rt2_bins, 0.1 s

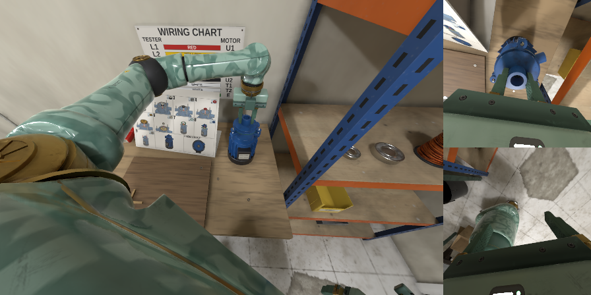R 258 -288 -13, 0 -1 -100, -12 -99 1, 110. L 541 234 221, 0 0 -100, 52 -85 0, 36. Base. Head 36 50. Camera 120 46 593, 52 38 -77, 59 -81 0

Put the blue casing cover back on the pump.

0 128 128 128 128 128 128 0 128 128 128 127 128 128 135 128 128 128 128 128
